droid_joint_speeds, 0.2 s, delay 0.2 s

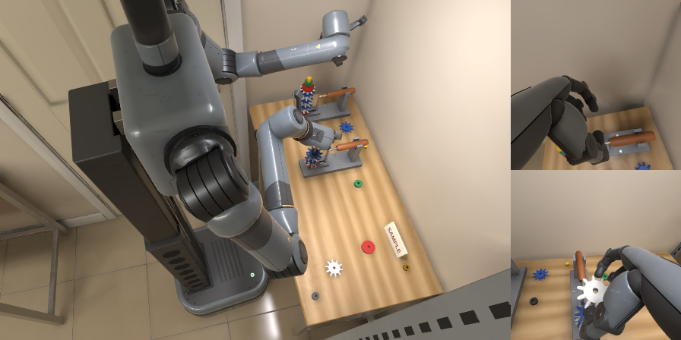R joints 20 24 -71 112 -13 -87 124, 438 46 223, 18 42 -89, 82 -56 -10, 30, tips 18 15 109, 27 78 109, 6 45 64, -14 43 56. L joints 20 17 -14 94 -4 -107 120, 587 299 268, 30 -20 -93, 17 -95 26, 17, tips 17 -23 108, 26 -69 109, 6 -44 75, -13 -40 66. Torso joints 932. Base. Camera 72 -495 1129, 13 47 -87, 95 -30 -2

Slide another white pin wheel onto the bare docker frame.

[-0.07, -0.03, -0.06, -0.29, -0.11, 0.27, 0.11, 0.85, 0.000, 0.000, 0.000, 0.000, 0.000, 0.000, 0.000, 0.000, 0.000, 0.000, 0.000, 0.000, 0.00, 0.00, 0.00, 0.00, 0.00, 0.00, 0.00, 0.82, 0.000, 0.000, 0.000, 0.000, 0.000, 0.000, 0.000, 0.000, 0.000, 0.000, 0.000, 0.000, 0.000, 0.000, 0.000, 0.00]
